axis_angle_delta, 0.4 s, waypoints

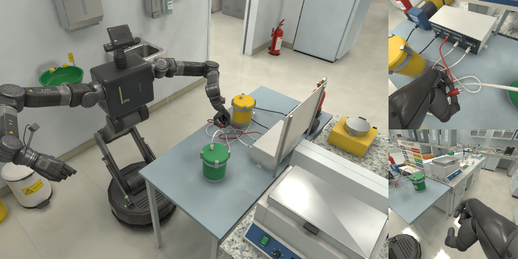R 399 -472 310, -18 49 -85, 94 34 0, 15, tips 18 26 107, 17 68 108, 6 44 75, -10 40 66, -21 39 59. L 446 314 122, 11 -46 -88, -39 -84 39, 3, tips 18 -34 106, 19 -57 108, 7 -45 63, -10 -43 55, -22 -42 50. Base. Camera 1262 -587 1126, -58 50 -64, 66 75 0

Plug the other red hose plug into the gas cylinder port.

right position: 0.0 0.0 0.0; gripper: 1.5; thumb: 0.0 0.0 0.0; index: 0.0 0.0 0.0; middle: 0.0 0.0 0.0; ring: 0.0 0.0 0.0; little: 0.1 0.0 0.0
left position: 4.5 5.0 1.0; rotation: -0.27 0.17 0.95 26.5; gripper: 0.0; thumb: 0.1 -0.8 -0.4; index: 0.1 1.0 -0.6; middle: 0.0 0.0 -0.1; ring: 0.0 0.0 0.0; little: 0.0 0.0 0.0
base: 0.0 0.0 0.0
